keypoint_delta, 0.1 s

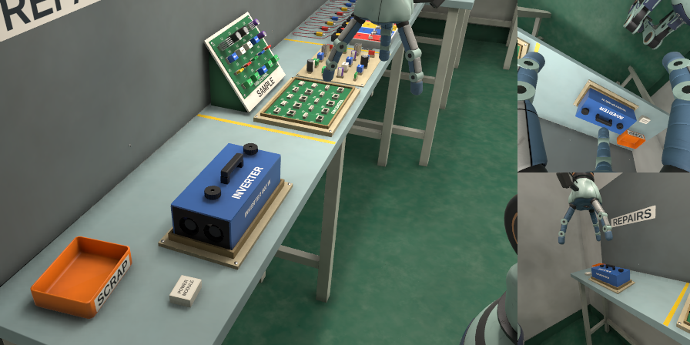R 197 352 854, 0 100 0, -35 0 -94, 142, tips 0 -82 147, 71 41 147, -71 41 147. Base. Camera 613, 0 54 84, 100 0 0

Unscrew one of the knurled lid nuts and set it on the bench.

R500500500500500501500500501 B533472489
